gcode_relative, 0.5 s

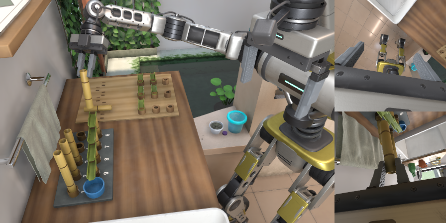R 577 -431 305, 48 53 -70, -74 68 0, 22. L 388 109 480, 0 0 -100, 0 -100 0, 110. Base. Camera 737 333 748, -40 -66 -64, -85 53 -2

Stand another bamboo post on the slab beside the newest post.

T1 G91 G1 X69.8 Y8.8 Z-88.8 A-1.5 B1.6 C-17.5 S10.4
